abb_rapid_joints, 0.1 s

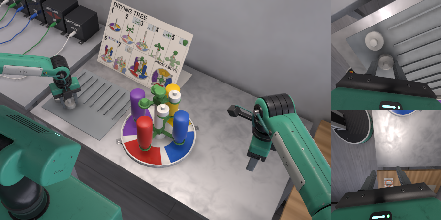R joints 137 57 -125 110 -66 89 125, 512 -331 331, -1 -1 -100, 99 17 -1, 60. L joints 96 67 -121 101 -93 64 91, 537 443 24, 2 -1 -100, 84 -54 2, 43. Torso joints 586. Base. Camera -48 -359 1141, 54 31 -78, 54 -84 4
T_ROB_R: MoveAbsJ [137.1,57.3,-125.3,110.5,-66.2,88.5,125.5], vmax, fine, tool0;
T_ROB_R: g_MoveTo 60.3;
T_ROB_L: MoveAbsJ [95.8,67.2,-120.8,100.7,-92.9,63.5,91.0], vmax, fine, tool0;
T_ROB_L: g_MoveTo 42.6;
Set_torso [586.0];
Set_base [0.0,0.0,0.0];

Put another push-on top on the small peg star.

T_ROB_L: MoveAbsJ [96.9,67.8,-120.3,101.5,-92.6,65.0,91.0], vmax, fine, tool0;
T_ROB_L: g_MoveTo 32.7;
Set_base [0.0,0.1,0.0];
